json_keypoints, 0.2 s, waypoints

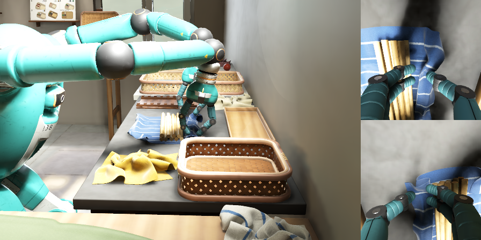R 600 -116 31, -21 0 -98, -98 0 21, 18, tips 0 -18 145, 12 17 147, -12 17 146. L 587 54 48, -14 0 -99, 99 -1 -14, 18, tips 0 18 145, 12 -17 147, -12 -17 147. Base. Camera 609 -1269 391, -4 96 -27, 100 4 0
{"right": {"points": [624.3, -116.4, 148.1, 618.1, -116.4, 26.8, 581.3, -116.3, 34.5], "thumb": [0.0, -18.1, 145.4], "index": [11.5, 16.8, 146.7], "middle": [-11.5, 16.5, 146.5]}, "left": {"points": [604.2, 54.9, 166.4, 606.1, 54.2, 45.0, 568.7, 54.7, 50.2], "thumb": [0.0, 17.8, 145.3], "index": [11.5, -17.1, 146.7], "middle": [-11.5, -17.1, 146.6]}, "base": [0.0, 0.0, 0.000]}

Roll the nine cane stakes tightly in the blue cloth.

{"right": {"points": [623.5, -116.5, 136.3, 618.0, -116.4, 15.0, 581.5, -116.3, 22.3], "thumb": [0.0, -17.6, 145.3], "index": [11.5, 16.4, 146.4], "middle": [-11.5, 16.3, 146.3]}, "left": {"points": [602.7, 55.9, 166.9, 606.1, 55.5, 45.5, 569.1, 56.0, 50.3], "thumb": [0.0, 17.0, 145.3], "index": [11.5, -16.8, 146.6], "middle": [-11.5, -16.9, 146.5]}, "base": [0.3, -0.6, 0.000]}
